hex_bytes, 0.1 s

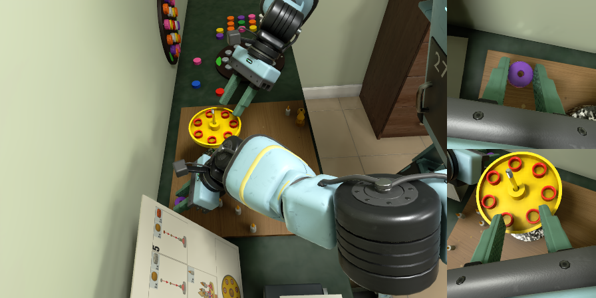R -23 497 547, -56 73 -40, -58 0 81, 42. L -151 624 373, -68 73 2, 3 0 100, 29. Base. Camera 1535, -6 77 64, 100 8 0

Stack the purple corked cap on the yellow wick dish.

6E580F79780A7AC80B9E98A582A7187AF812863FFF800800800
